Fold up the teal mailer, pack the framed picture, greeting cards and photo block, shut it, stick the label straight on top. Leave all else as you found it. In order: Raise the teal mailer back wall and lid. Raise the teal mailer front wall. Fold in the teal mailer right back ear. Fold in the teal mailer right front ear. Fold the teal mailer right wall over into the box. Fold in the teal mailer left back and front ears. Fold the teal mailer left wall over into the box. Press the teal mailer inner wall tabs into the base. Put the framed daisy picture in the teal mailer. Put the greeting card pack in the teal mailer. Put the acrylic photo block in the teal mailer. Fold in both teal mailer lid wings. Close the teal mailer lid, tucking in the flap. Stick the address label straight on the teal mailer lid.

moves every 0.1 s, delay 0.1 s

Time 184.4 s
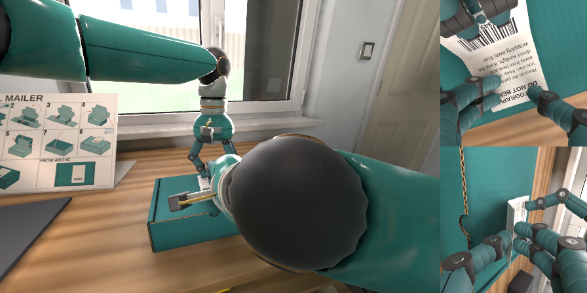C520 R501546320481553583474416548002t500489647i512510646m488508647e585531259 L497551341500600500401500517029t500524645i512479646m488478646e446487287 E500520

R499498503484500496500t500491498i500510500m500510500
R500499502483500496500t500491498i500506500 Li500494502
R500499503483500496500t500492498 Lt500501501
R501499502484500496500t500496498
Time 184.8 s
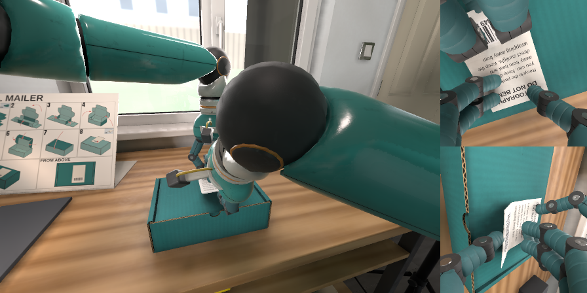C520 R500546320484571568470431565021t500479646i512517646m488516647e580527265 L497551341500600500401500517029t500523645i512478646m488477646e446487287 E500520

R501498499490500497500 Li500493502
R502499497t500500498 Lt500502501m500497501
R502499495t500501499m500500499
R502498495t500502500
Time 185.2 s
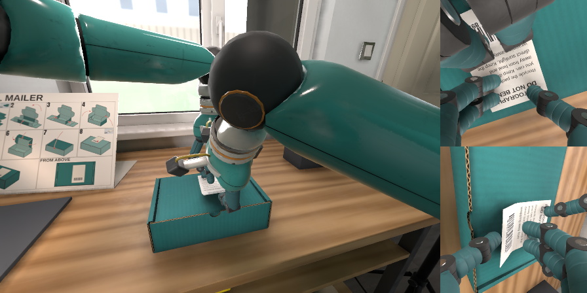C520 R501546320487579559467440573023t500478644i512518646m488518647e577525268 L497551341500600500401500517029t500523645i512478646m488477646e446487287 E500520

R502500498t500503501 Lt500503502m500497502
R501501499
R501501498t500502501 Li500492503
R501500497 L499510500i500493502
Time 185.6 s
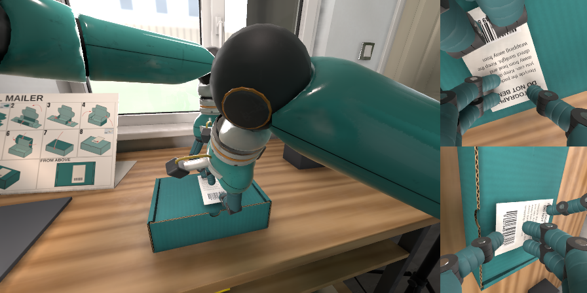C520 R501546318487579559467440573020t500480645i512518646m488518646e577525267 L497550341500600500401500517029t500523646i512477647m488477647e446487287 E500520

R502499497
R501499497 Lt500504501
hold
Lm500497501
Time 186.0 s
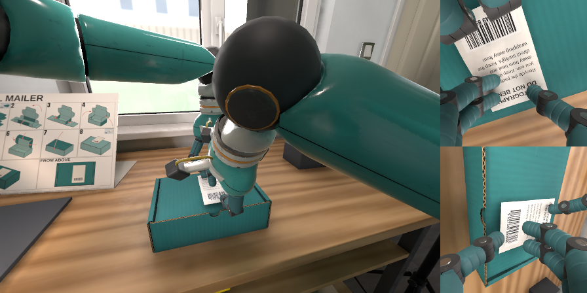C520 R502545316487579560467440573020t500481646i512518646m488518646e578526267 L497550341500600500401500517029t500523646i512477647m488477647e446487287 E500520

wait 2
Lt500505500i500492501
hold
R500500502 Lm500496501
Lt500504501
hold
Lt500503501i500496501m500498501
Lt500498500i500502500m500502500
R501501500 Lt500495499i500504499m500504499
R502499496
R504497490 L498507500
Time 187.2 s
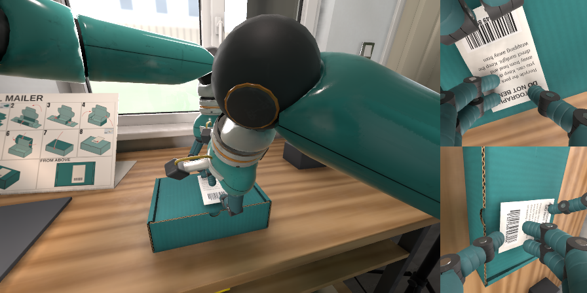C520 R502545316487579560467440573020t500481646i512518646m488518646e578526267 L497551341501600501401501517030t500524645i512477646m488478646e446487287 E500520

R511492485499500500500e510499498 L500498499
R521488483e519497497 L501488496499497500500
R533486493499497501500 L504485484500488500500m500500501e487493501
R541487503498495502500 L507492472500482500500t500504501i500497501m500496501e482498500
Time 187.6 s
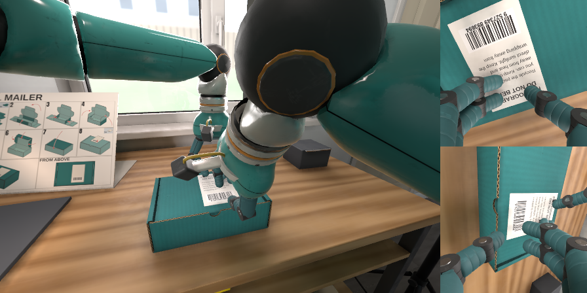C520 R507541310487580559467440573020t500481646i512518646m488518646e582525266 L497548340500600500401500515022t500520644i512480645m488481645e445486287 E500520

R545488509498494502500 L505503477500486500500e488504499
R545488510497493502500 L502511491
R545487511497493502500 L500515499t500502501
R546488510498493502500 L500518500
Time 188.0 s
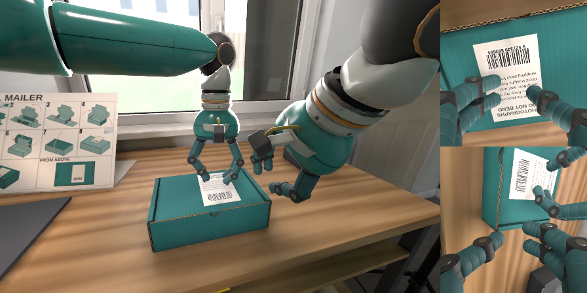C520 R525535313479580556463441572020t500481646i512518646m488518646e602520260 L499548332500600501400500497028t500523645i512478646m488478646e440487287 E500520

R546488510498493502500 L500513500
R545488510498493502500 L500507500m500499501
R545488511497494502500 L500497498499499500500
R542488511498494501500 L501488494499497500500m500498501
